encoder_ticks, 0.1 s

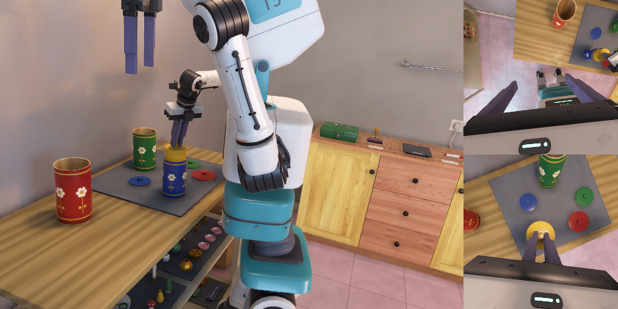R joints 127 70 -109 137 -86 99 -67, 348 -320 223, 20 -22 -95, -76 -65 -1, 16. L joints 161 9 -125 59 -23 115 -137, 360 98 554, 0 0 -100, 0 -100 0, 128. Torso joints 386. Base. Camera 98 969 676, 3 -94 -35, -99 -6 9
3496,2843,807,3601,1070,3174,1284,16,3879,2149,631,2719,1789,3357,491,128,386,0,0,2048

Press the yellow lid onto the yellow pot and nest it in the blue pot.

3448,2850,768,3624,1000,3129,1306,0,3879,2149,631,2719,1789,3358,491,128,386,0,0,2048
